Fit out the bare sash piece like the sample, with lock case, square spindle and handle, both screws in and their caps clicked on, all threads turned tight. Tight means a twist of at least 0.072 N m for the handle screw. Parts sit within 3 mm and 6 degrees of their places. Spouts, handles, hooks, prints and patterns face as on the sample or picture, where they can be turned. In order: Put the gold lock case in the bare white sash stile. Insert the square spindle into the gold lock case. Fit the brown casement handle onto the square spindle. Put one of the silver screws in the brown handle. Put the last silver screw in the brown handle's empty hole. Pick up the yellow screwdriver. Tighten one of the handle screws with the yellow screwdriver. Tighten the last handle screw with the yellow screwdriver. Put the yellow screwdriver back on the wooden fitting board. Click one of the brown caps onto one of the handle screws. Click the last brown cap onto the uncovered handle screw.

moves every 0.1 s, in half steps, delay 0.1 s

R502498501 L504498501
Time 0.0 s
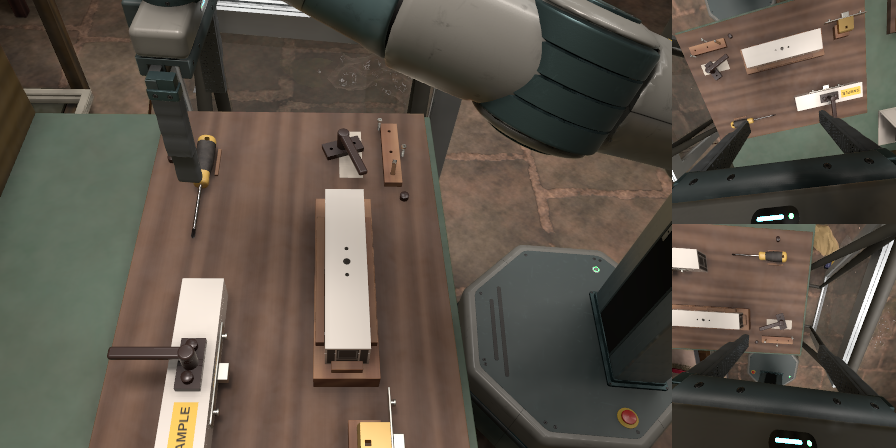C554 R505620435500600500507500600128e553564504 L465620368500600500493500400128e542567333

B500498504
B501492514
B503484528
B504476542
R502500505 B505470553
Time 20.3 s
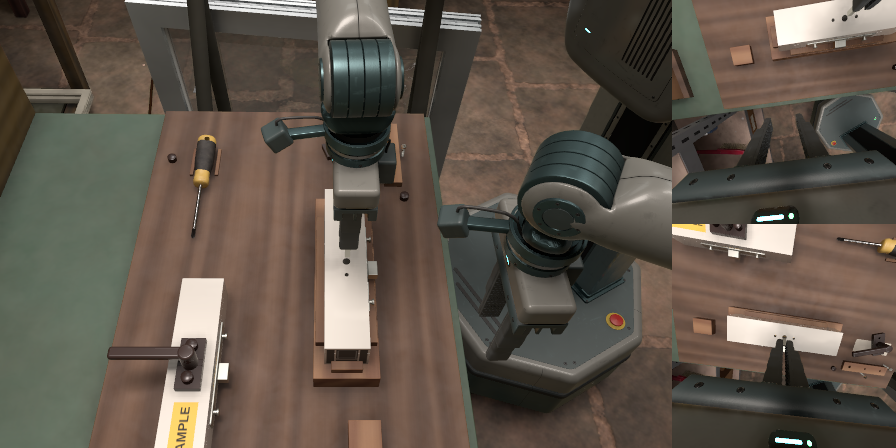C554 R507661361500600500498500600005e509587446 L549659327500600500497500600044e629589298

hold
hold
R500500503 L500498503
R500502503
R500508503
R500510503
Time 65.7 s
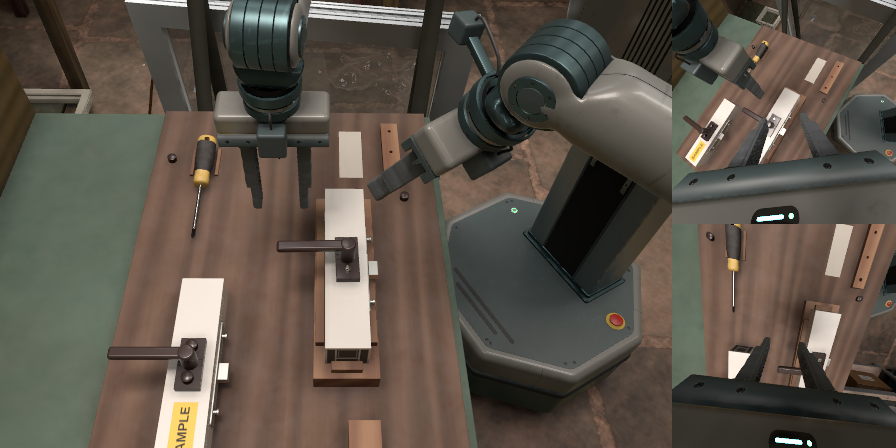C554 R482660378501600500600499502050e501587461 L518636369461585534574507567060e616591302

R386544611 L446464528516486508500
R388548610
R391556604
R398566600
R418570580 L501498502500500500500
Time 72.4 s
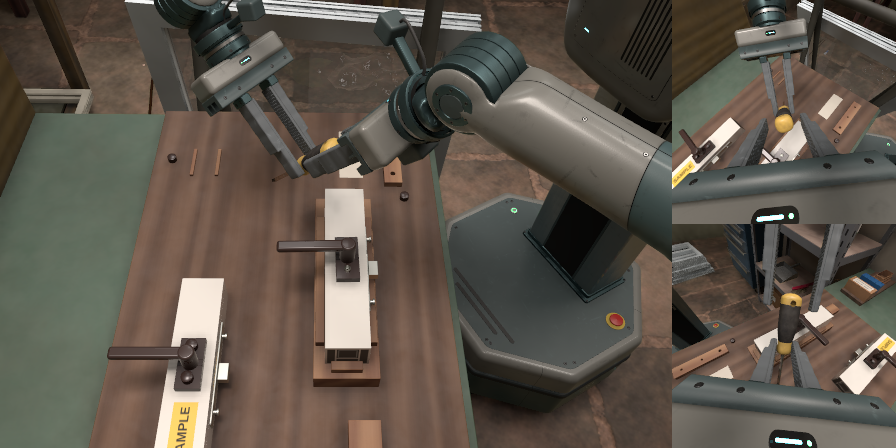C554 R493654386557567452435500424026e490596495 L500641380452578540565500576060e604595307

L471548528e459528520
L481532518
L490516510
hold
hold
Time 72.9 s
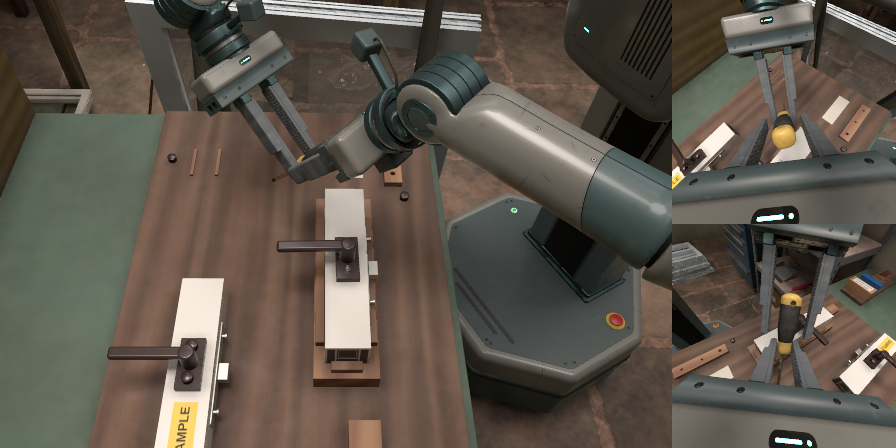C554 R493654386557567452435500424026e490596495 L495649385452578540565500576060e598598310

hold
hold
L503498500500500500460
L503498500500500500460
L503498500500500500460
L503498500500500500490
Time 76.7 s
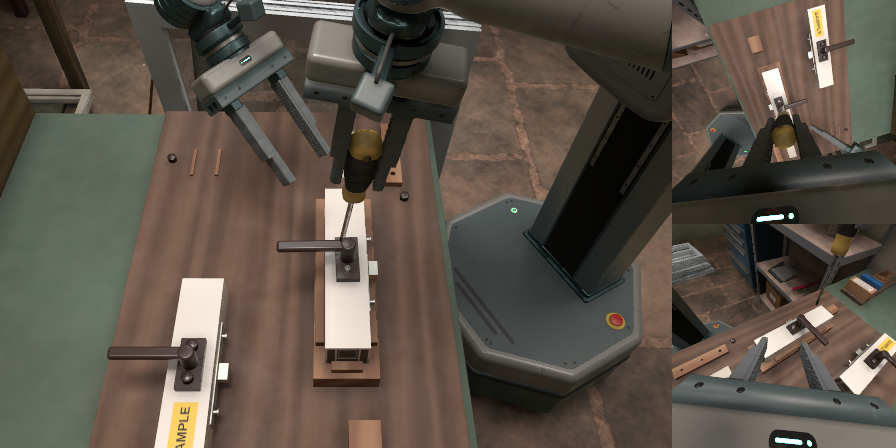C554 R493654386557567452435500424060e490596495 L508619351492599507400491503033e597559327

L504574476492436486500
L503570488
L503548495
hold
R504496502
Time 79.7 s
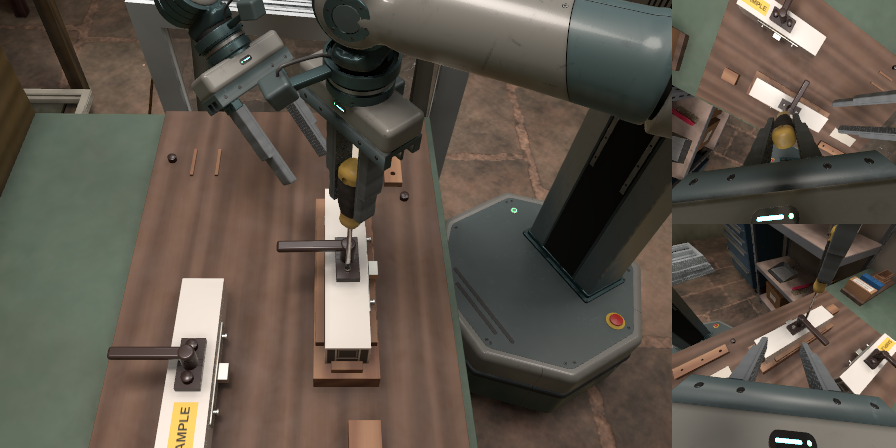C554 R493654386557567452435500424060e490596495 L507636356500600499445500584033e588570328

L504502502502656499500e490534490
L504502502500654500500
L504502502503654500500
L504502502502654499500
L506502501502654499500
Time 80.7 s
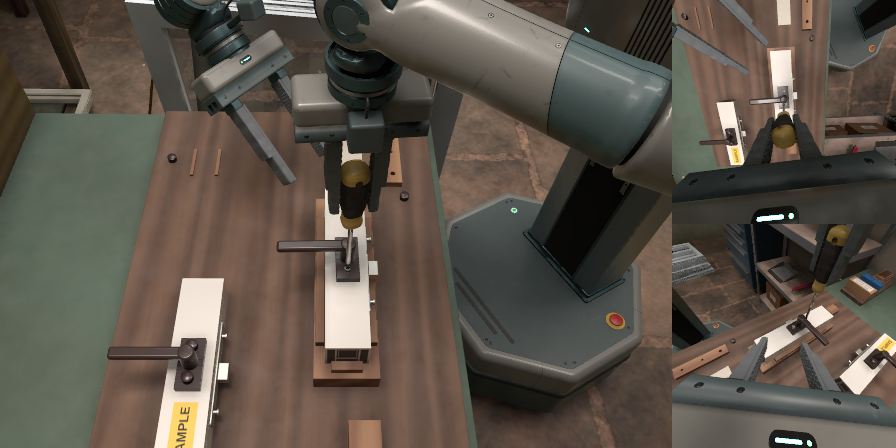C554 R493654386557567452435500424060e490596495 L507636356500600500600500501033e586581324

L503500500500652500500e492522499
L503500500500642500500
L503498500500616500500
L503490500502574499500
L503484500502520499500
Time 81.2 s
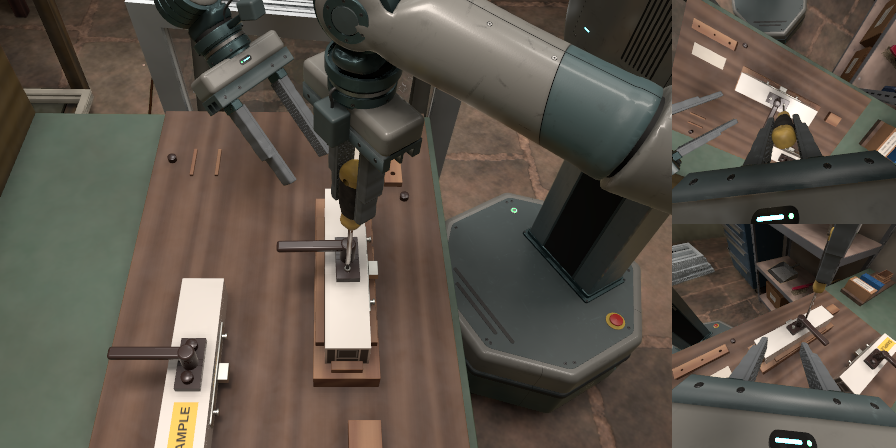C554 R493654386557567452435500424060e490596495 L507636356500600500554500416033e585585323

L503484500500462500500
L504488502500414500500e503476507
L504494502498378501500e505470509
L504496502500360500500
L501496502500352500500
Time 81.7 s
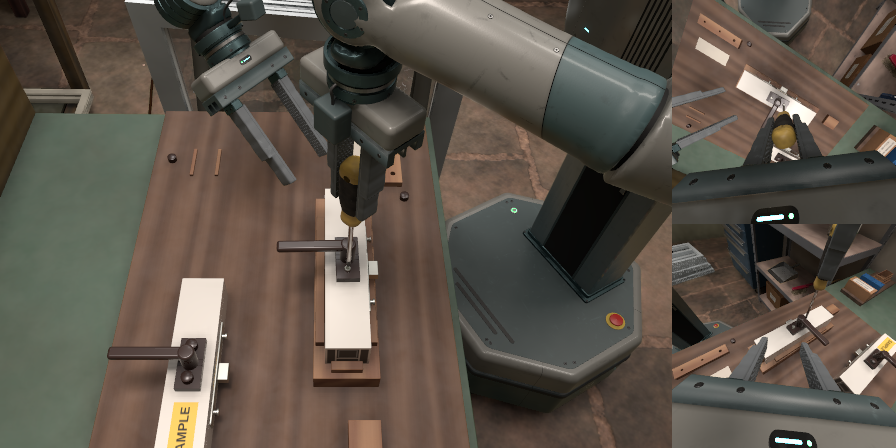C554 R493654386557567452435500424060e490596496 L507634356500600500572500431033e585582324

L501498502500348500500
L501498502500348500500e502478509
L501498502500346500500
L501496502500348500500
L501496502500346500500
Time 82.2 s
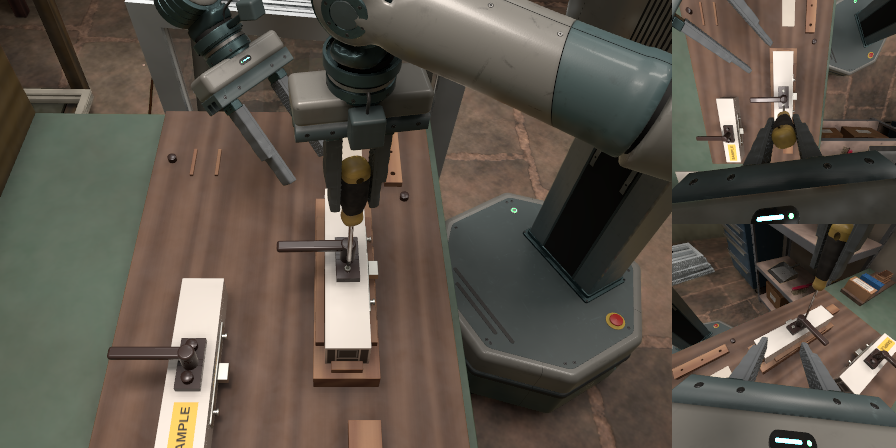C554 R493654386557567452435500424060e490596495 L507634356500600500596499528033e586577325

L503498500500346500500e503474513
L501496502498346501500
L503496500498346501500
L501496502498344501500
L502498499500340500500
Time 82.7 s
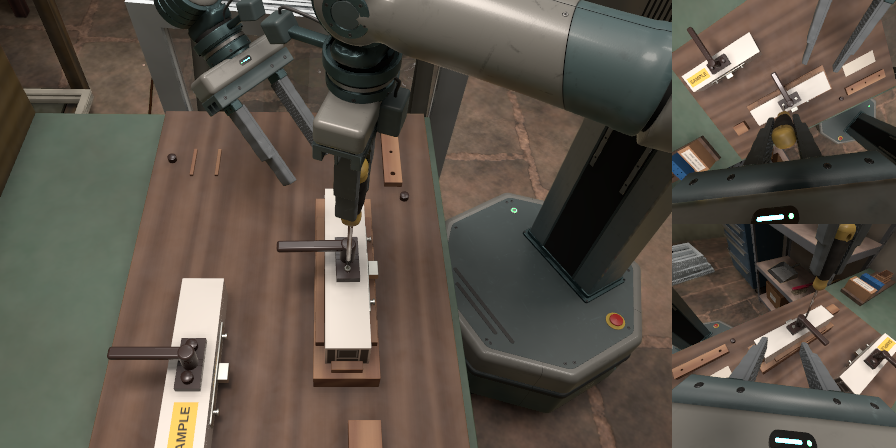C554 R493654386557567452435500424060e490596495 L507634356500600500522500598033e588571328

L502498499500340500500e499470518
L502498499500338500500
L503496500500338500500
L503496500500338500500
L504496499500340500500e500466528
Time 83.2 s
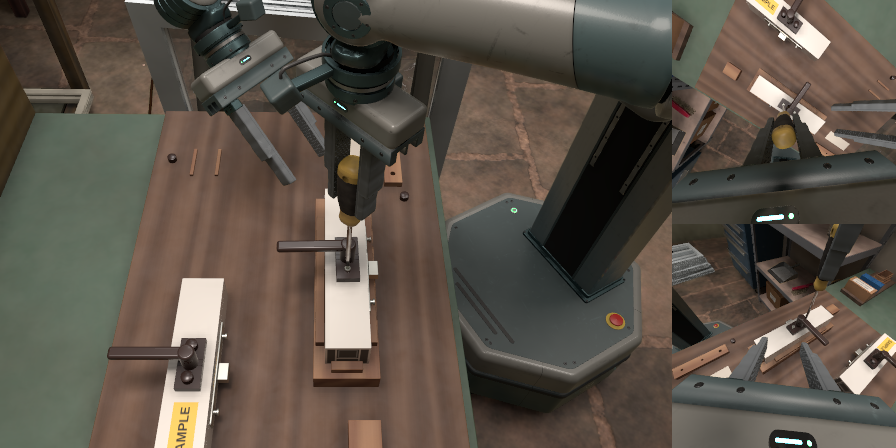C554 R493654386557567452435500424060e490596495 L507634356500600500422500563033e589565330

L503496498500350500500
L503496498500366500500
L504504499500404500500
L503512500
L503514500
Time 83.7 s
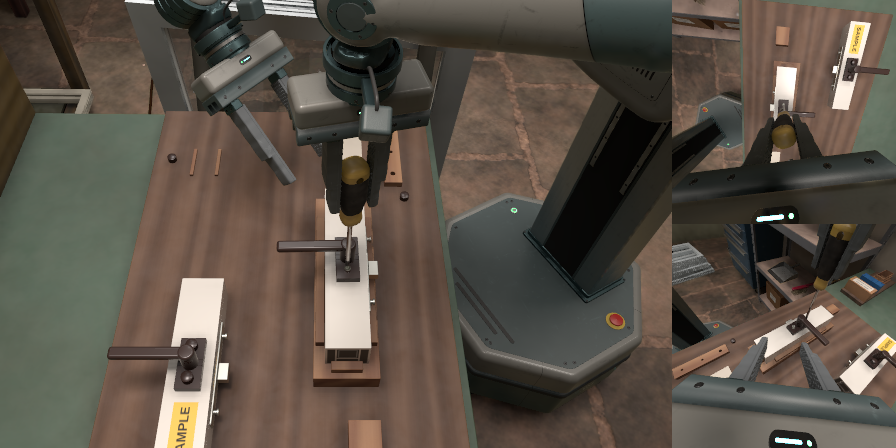C554 R493654386557567452435500424060e490596495 L507634355500600500405500469033e590558335

L503508500500494500500
hold
hold
hold
L501502502500536500500
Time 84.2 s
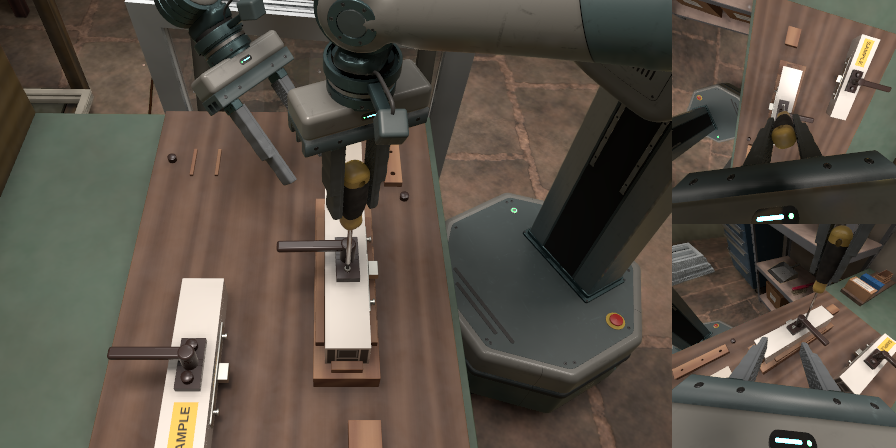C554 R493654386557567452435500424060e490596495 L507636355500600500408500460033e590558335

L501504502500576500500
L501504502500616500500
L501504502503642500500
L503504500503654500500e490544475
L503504500503660500500
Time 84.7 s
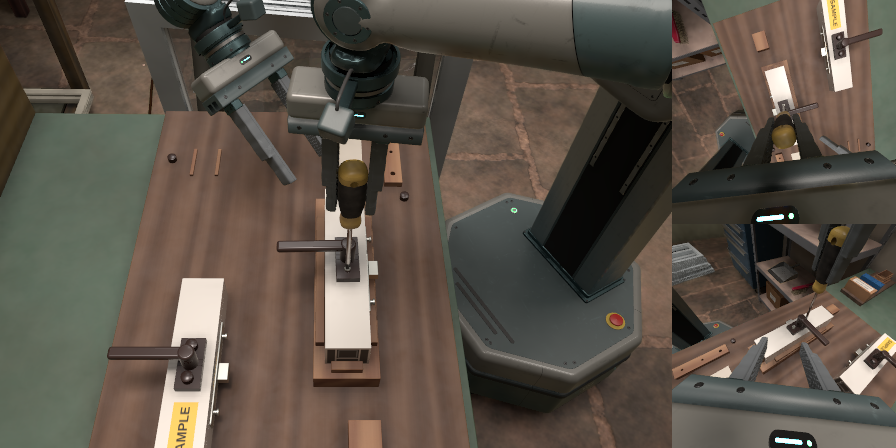C554 R493654386557567452435500424060e490596495 L507636356500600499402500521033e589562333

L504504502503662500500
L504504502501664502500
L504504502501664502500
L504504502503664500500e490540485
L504504502502660499500
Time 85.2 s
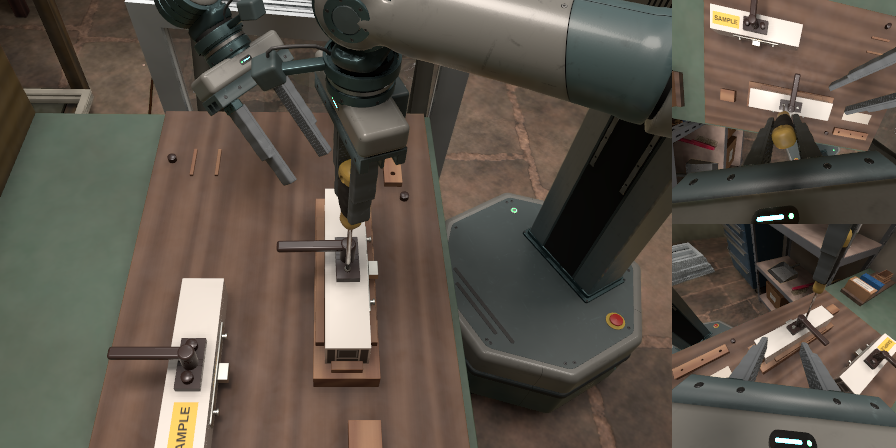C554 R493654386557567452435500424060e490596495 L507636356500600499476501597033e588569329

L504504502502658499500
L504504502502656499500
L504504499502656499500
L504504499503656500500
L504504499503656500500e494530489
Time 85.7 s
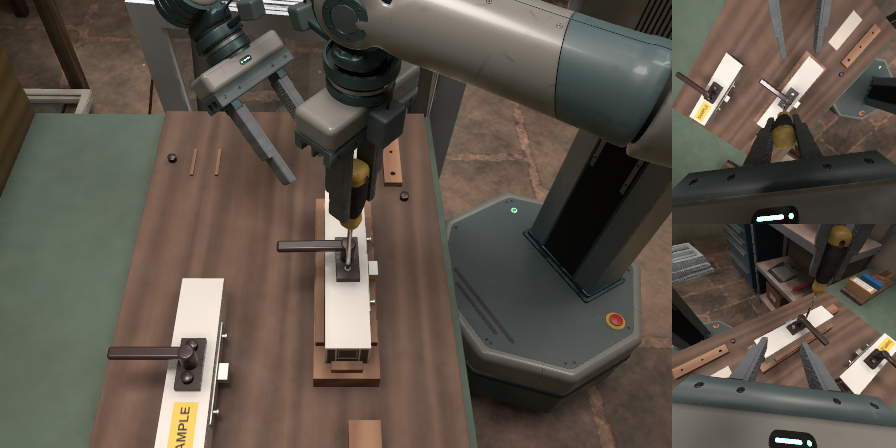C554 R493654386557567452435500424060e490596495 L507636356500600499574500567033e587575326

L504502499502656499500
L504502499500656500500
L504502499500656500500
L504502499500656500500
L504502499502650499500
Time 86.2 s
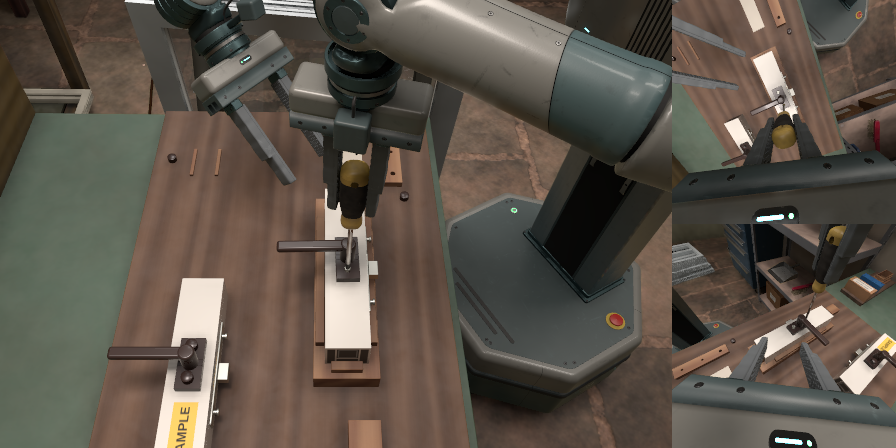C554 R493654386557567452435500424060e490596495 L507636356500600500594500467033e586580324

L502502499502642499500
L502498499502612499500
L503490500500572500500
L503486500500514500500e499492506
L504486502500458500500
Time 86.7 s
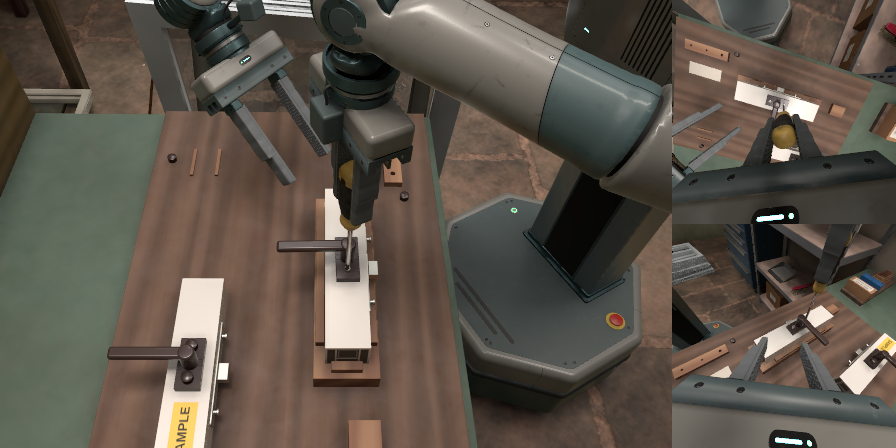C554 R493654386557567452435500424060e490596495 L507636356500600500543500410033e585584324

L504490502500410500500e506466511
L504494502500378500500e507460512
L503496500500360500500
L503496500500350500500
L501498502500348500500e504472512
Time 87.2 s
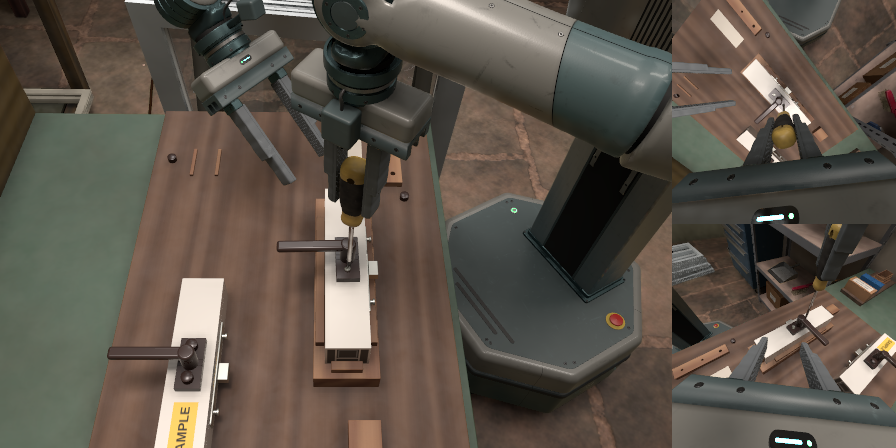C554 R493654386557567452435500424060e490596496 L507635356500600500590500457033e586578325

L502498503500346500500
L501496502498348501500
L501496502498348501500
L501496502500348500500
L503498500500352500500
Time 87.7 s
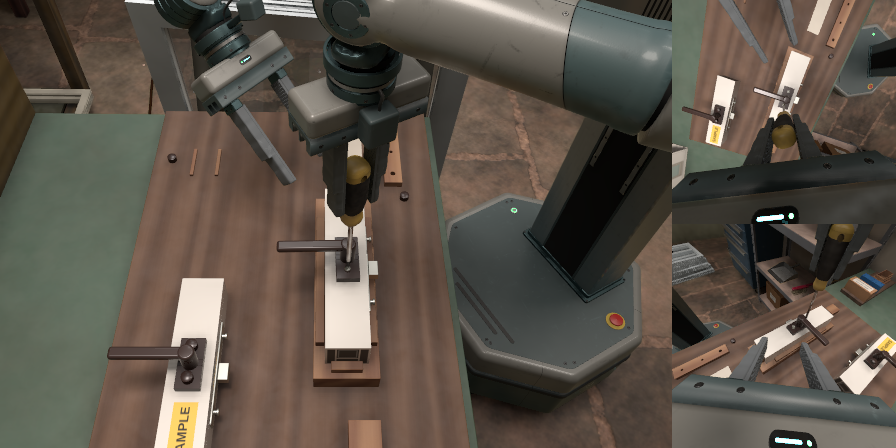C554 R493654386557567452435500424060e490596495 L507634356500600500582500558033e588572327

L503498500500358500500
L503496500500358500500
L503496500500352500500
L500496500500344500500
L502496499498340501500
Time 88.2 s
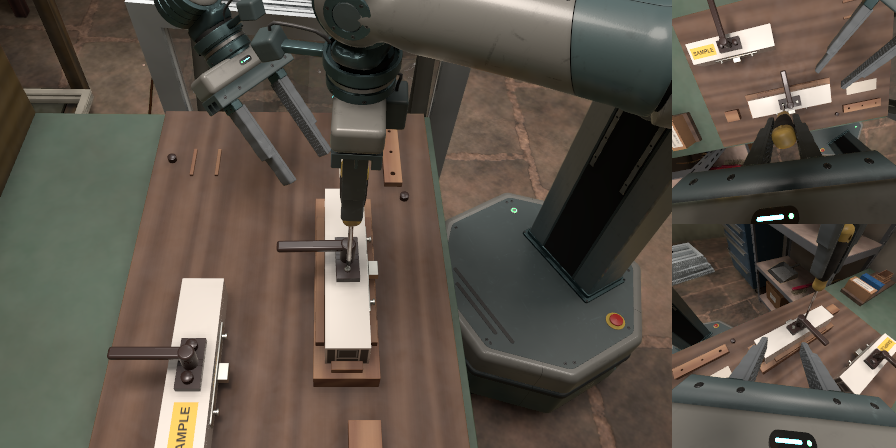C554 R493654386557567452435500424060e490596495 L507635356500600501493499600033e589567329

L502498499498340501500e497468525
L503498500500340500500
L503498500500340500500
L502496499500340500500e496466534
L503496498500346500500
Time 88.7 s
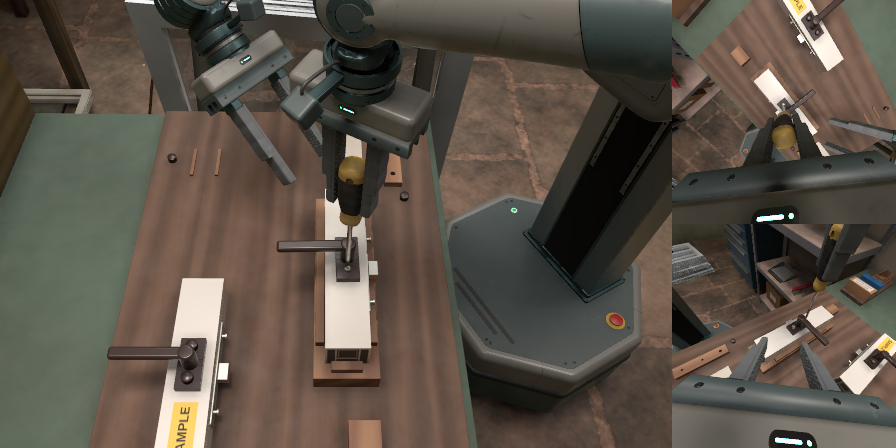C554 R493654386557567452435500424060e490596495 L507635356500600500407500538033e590560333

L504496499500360500500
L504502499500396500500e492490516
L503512500500438500500
L503514500
hold
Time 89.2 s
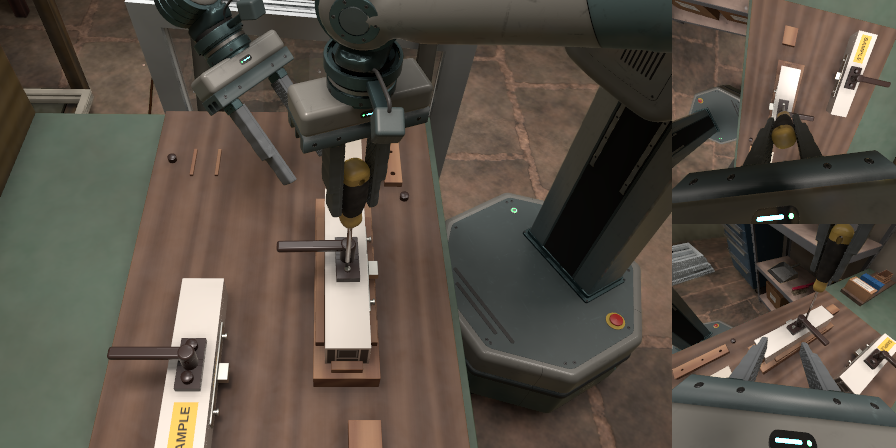C554 R493654386557567452435500424060e490596495 L507636356500600500407500462033e590554338

L503504500500498500500
L503504500
hold
hold
L503504500500538500500
L503504500500576500500
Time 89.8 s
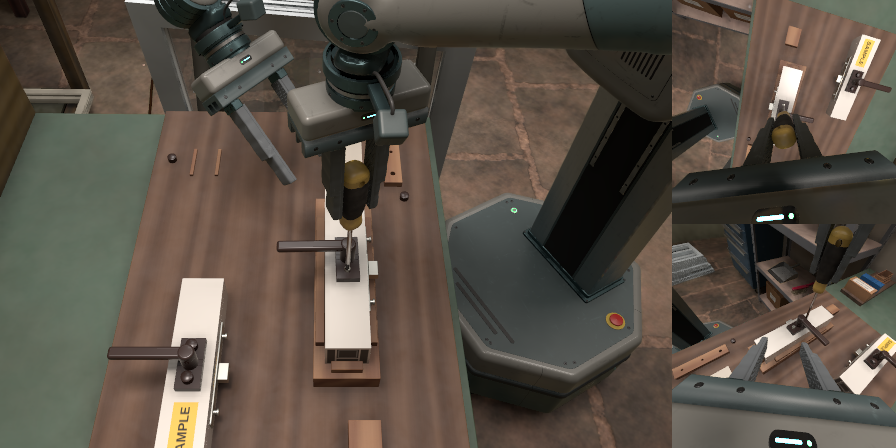C554 R493654386557567452435500424060e490596495 L507636356500600500408500460033e590555338

L501504502500618500500
L501504502502642499500
L503504500503654500500
L503504500503660500500e492546471
L504504502503662500500
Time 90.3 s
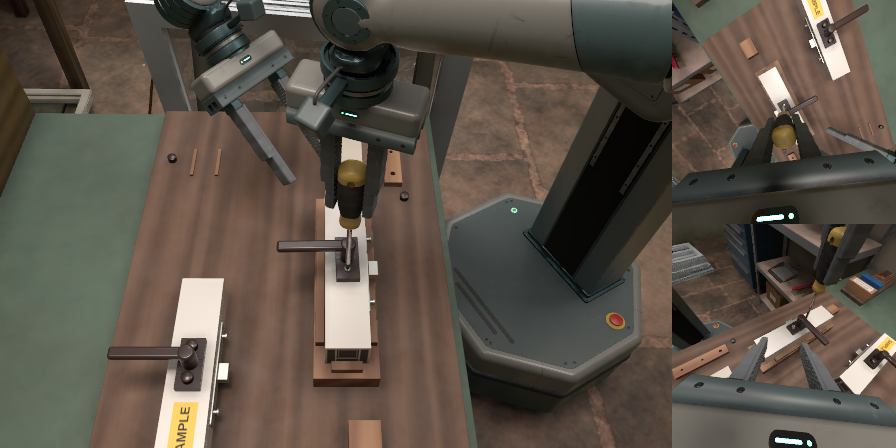C554 R493654386557567452435500424060e490596495 L507636356500600499409501542033e589561334

L504504502501664502500
L504504502503664500500
L504504502503664500500
L503504500502660499500e489542483
L506504501503658500500
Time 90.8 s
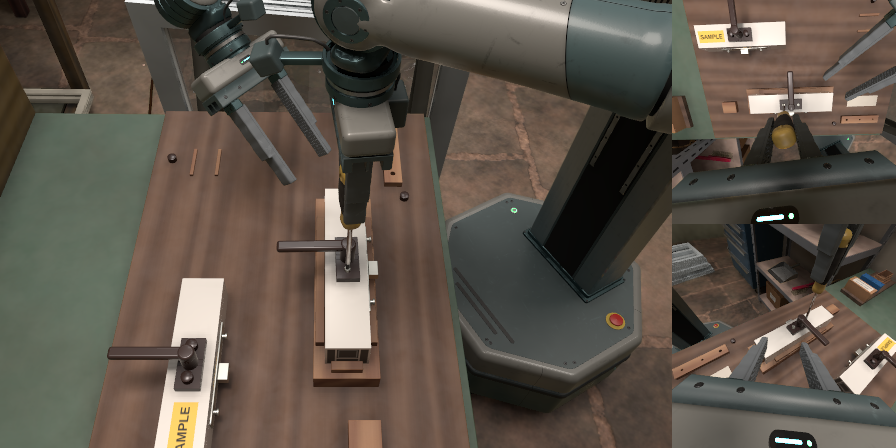C554 R493654386557567452435500424060e490596495 L507636356500600499498501600033e588568329

L506504501503656500500
L506504501503656500500
L504504499502656499500e490536490
L503502500502656499500
L503502500502656499500
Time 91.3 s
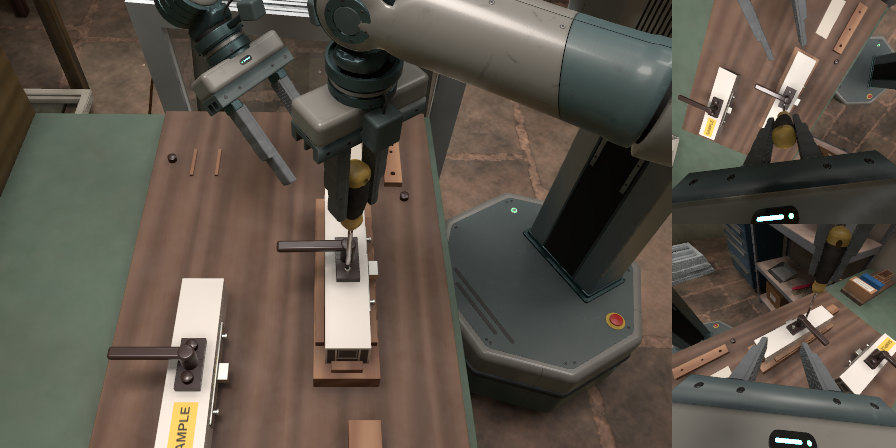C554 R493654386557567452435500424060e490596495 L507636356500600500587500550033e587574326

L504502499502656499500
L504502499502656499500
L504502499502656499500e491530495
L504502499500650500500
L504502499500642500500
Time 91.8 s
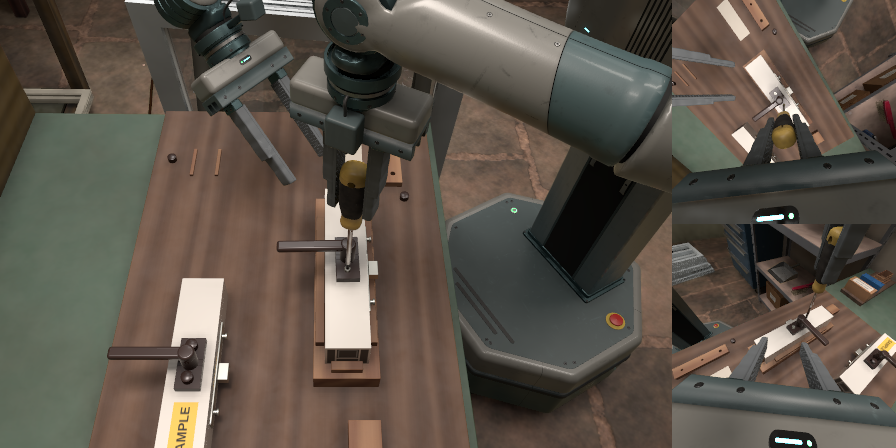C554 R493654386557567452435500424060e490596495 L507636356500600500585500448033e586580324

L503498500502614499500
L503490500502572499500
L503486500502516499500
L504486502500458500500
L504490502500410500500e506462513
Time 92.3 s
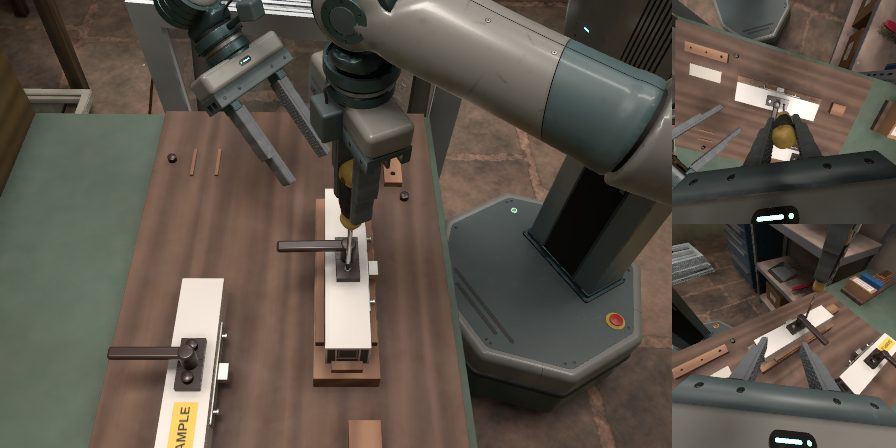C554 R493654386557567452435500424060e490596495 L507635356500600500545500411033e585582324

L504494502500376500500e511454514
L503496500500358500500
L503496500500350500500
L501498502500348500500e503474513
L501496502500348500500
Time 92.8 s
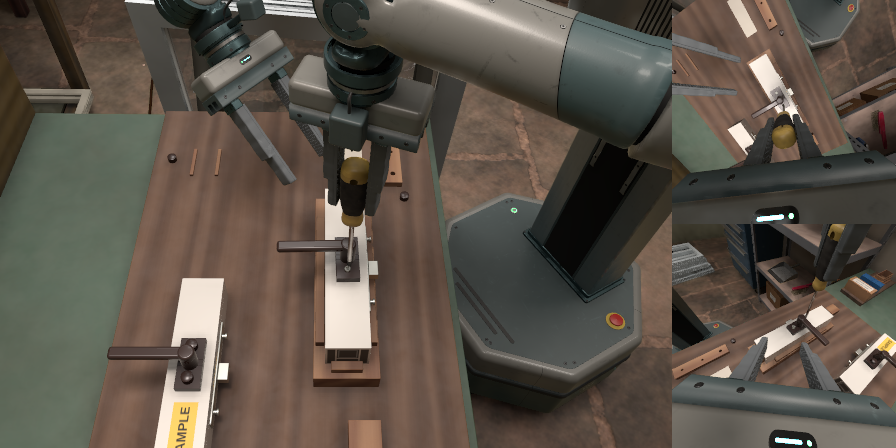C554 R493654386557567452435500424060e490596496 L507635356500600500597500477033e587575326

L501496502500350500500
L501496502500354500500
L501498502498358501500
L501498502498356501500
L503496500498350501500
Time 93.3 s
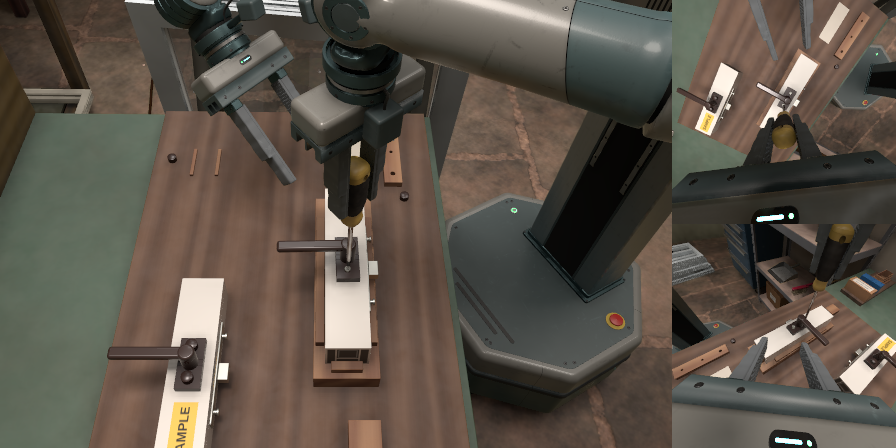C554 R493654386557567452435500424060e490596495 L507635356500600500570500572033e588570328

L503496500500344500500
L502496499500342500500
L502498499500340500500e499470524
L502498499500340500500
L503496500500338500500
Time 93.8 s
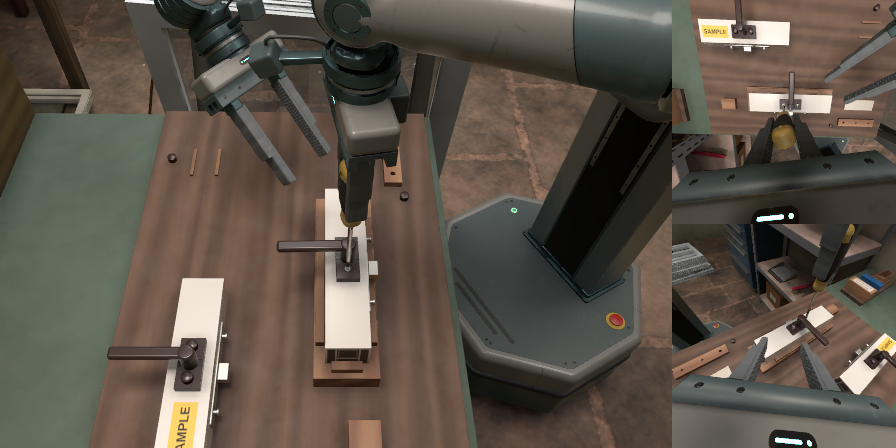C554 R493654386557567452435500424060e490596495 L507635356500600500469500595033e589564331

L503496500500338500500
L503496500500340500500e496464534
L502496499500340500500
L503496498499348498500e494476528
L503498498499362498500e493496511
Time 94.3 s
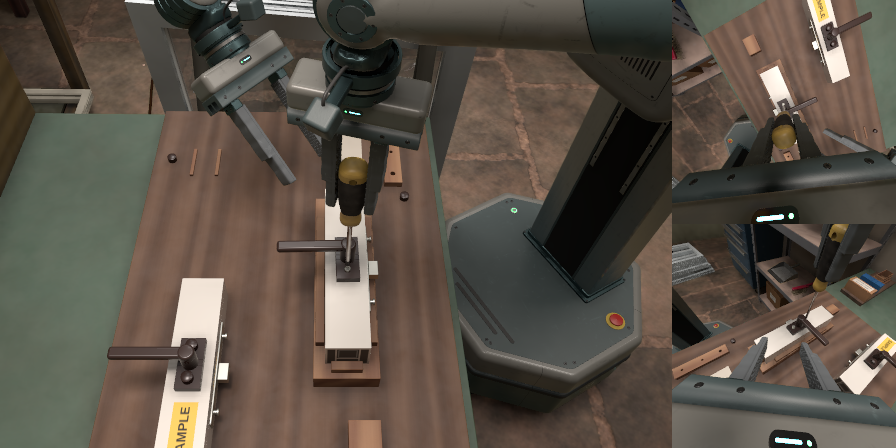C554 R493654386557567452435500424060e490596495 L507635356500600501401500514033e590556337

L503504500500400500500
L503514500500442500500
L503514500
hold
hold
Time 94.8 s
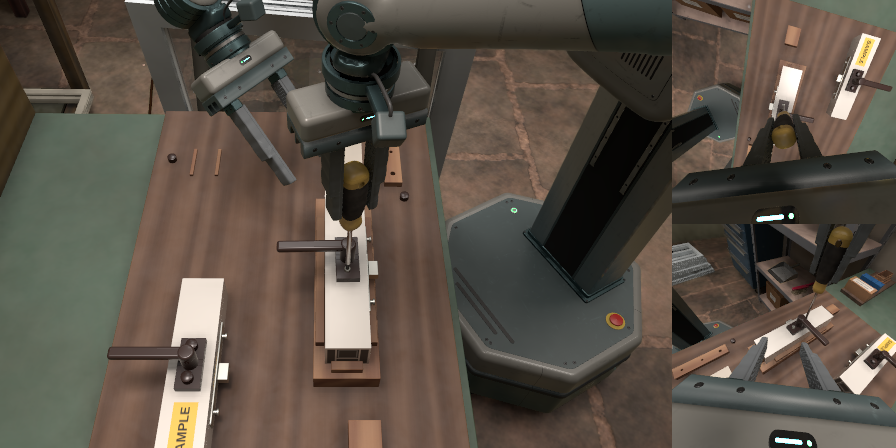C554 R493654386557567452435500424060e490596495 L507636355500600500408500460033e590555338

hold
L503504500500538500500
L503504500500576500500
L503504500500618500500
L503504500501642502500
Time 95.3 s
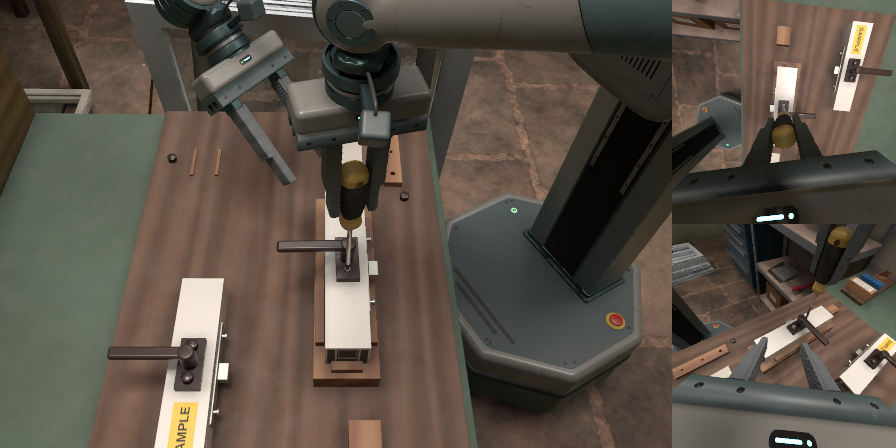C554 R493654386557567452435500424060e490596495 L507636356500600500402500482033e590556337

L503504500503656500500
L503504500503660500500
L504504502503662500500
L504504502501662502500
L504504502501664502500e491542479
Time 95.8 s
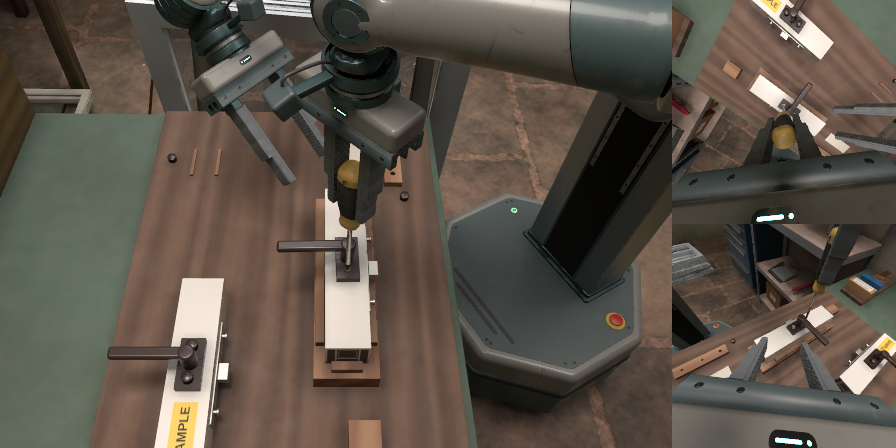C554 R493654386557567452435500424060e490596495 L507636356500600500436500577033e589564331

L504504502500664500500
L504504502502662499500
L503504500502658499500
L504504499502656499500
L504504499503656500500e492538486
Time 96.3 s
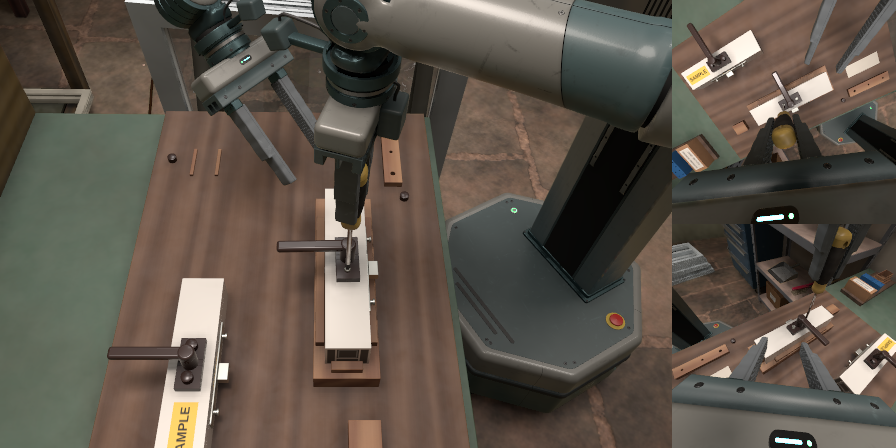C554 R493654386557567452435500424060e490596495 L507636356500600499540501592033e588571328

L504504499503656500500
L504502499502656499500
L504502502500656500500
L503502500500656500500e489532493
L504502499502656499500
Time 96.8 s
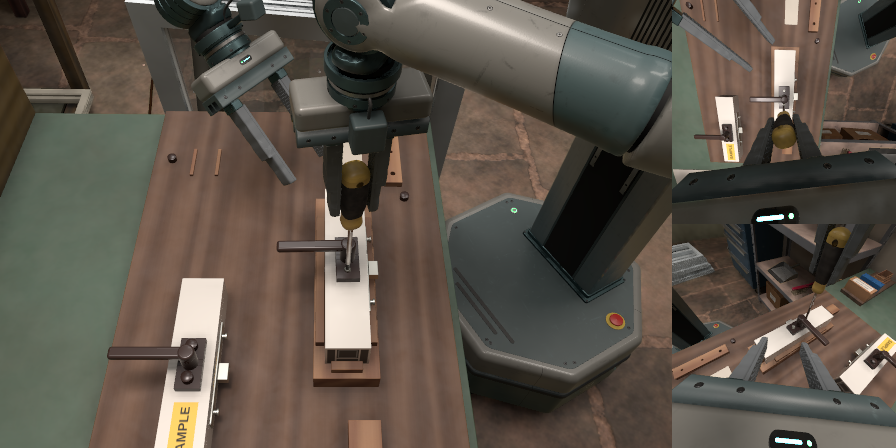C554 R493654386557567452435500424060e490596495 L507636356500600499600500509033e587577325

L504502499502656499500
L504502499502652499500
L504502499502642499500e490528497
L503502500502614499500
L503498500502572499500
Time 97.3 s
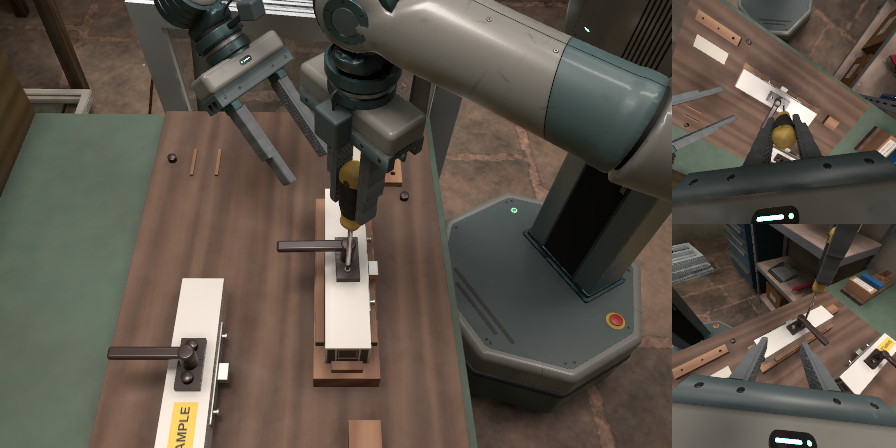C554 R493654386557567452435500424060e490596495 L507636356500600500559500419033e586582324

L503496500
L503492500
L503490500
L504488502
L504488502500480500500
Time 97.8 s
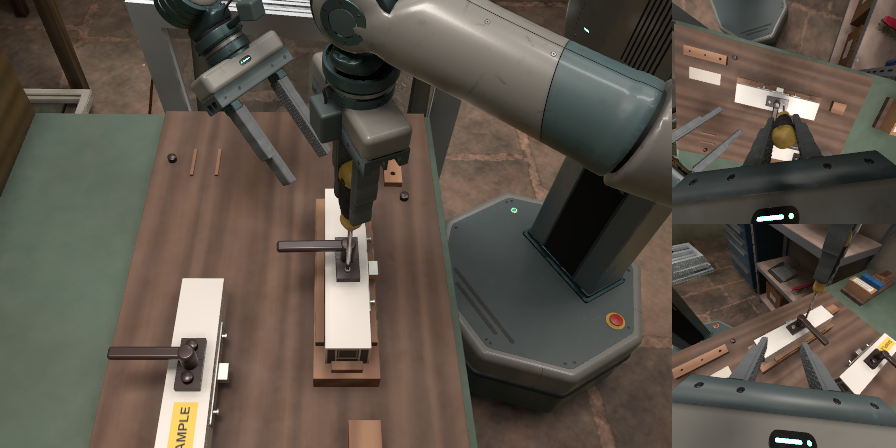C554 R493654386557567452435500424060e490596495 L507636356501600500540500408033e585583324

L503492500498446501500
L503496500500406500500e506468511
L503498500500376500500e508456514
L504496502500358500500
L504494502500350500500
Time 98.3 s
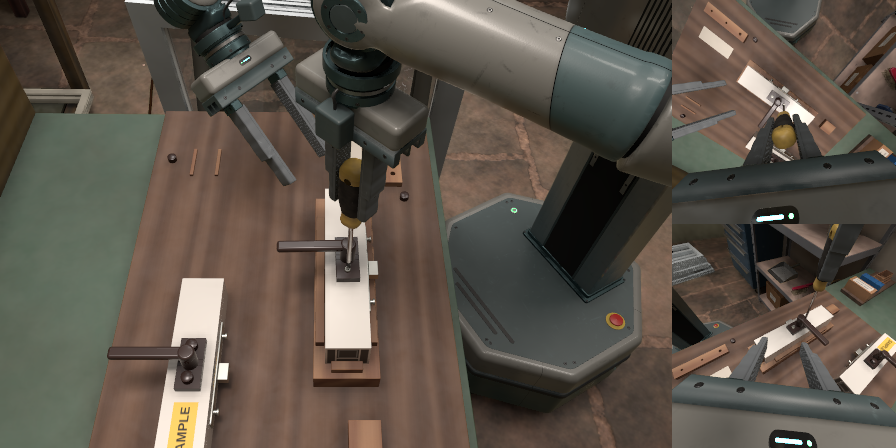C554 R493654386557567452435500424060e490596495 L507635356501600500580500440033e586578325

L502496503500348500500e503472513
L501498502500348500500
L501498502500350500500
L501496502498354501500
L501496502498360501500
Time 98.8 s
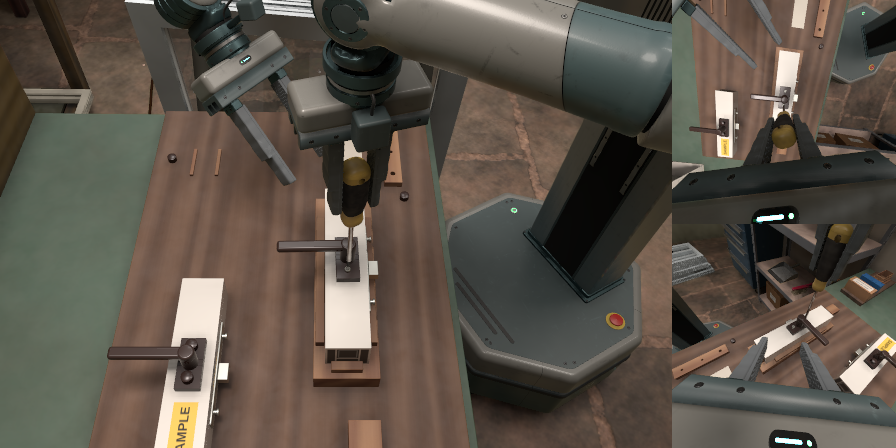C554 R493654386557567452435500424060e490596495 L507635356501600501592499539033e588572327

L501496502500356500500
L503496500500350500500
L502498499500344500500
L502498499500342500500
L503498500500340500500
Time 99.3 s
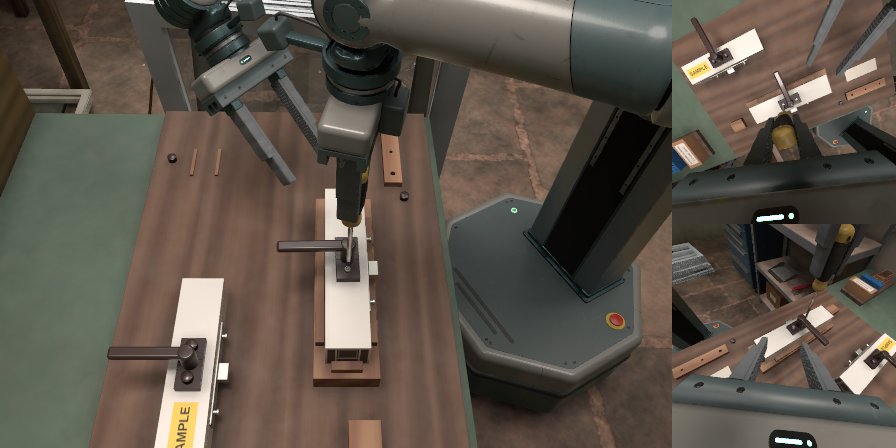C554 R493654386557567452435500424060e490596495 L507635356500600500514500599033e589567329

L503498500500340500500e498466527
L503496500500338500500
L502496499499338498500
L502496499499338498500
L502496499499340498500
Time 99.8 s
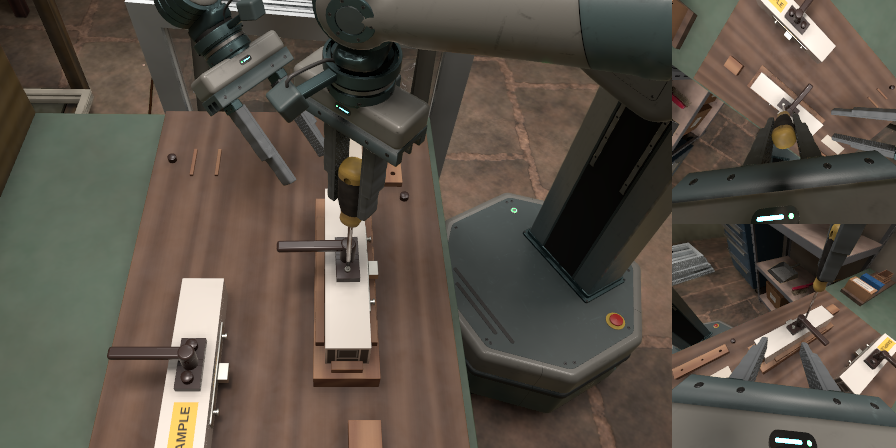C554 R493654386557567452435500424060e490596495 L507635356500600501417500555033e590559334

L503498498498348501500e497476525
L503496498498362501500e496494511
L504504499500400500500
L503512500
L503514500500476500500
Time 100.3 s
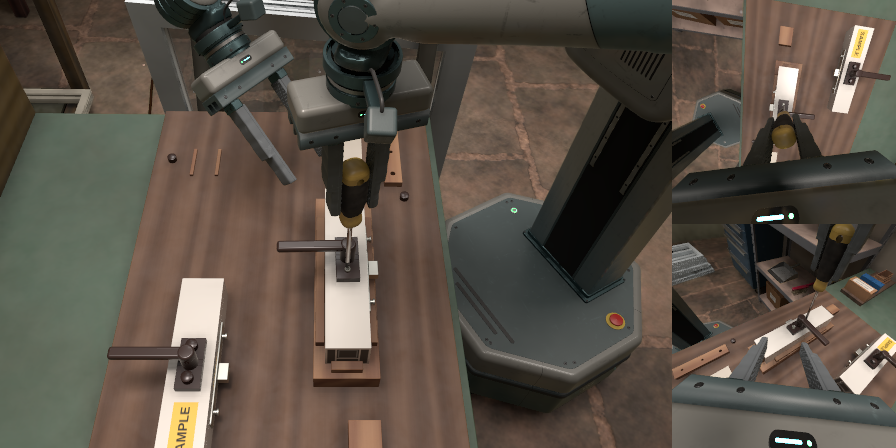C554 R493654386557567452435500424060e490596495 L507635355500600500406500466033e590555338

hold
hold
hold
hold
L503504500500538500500
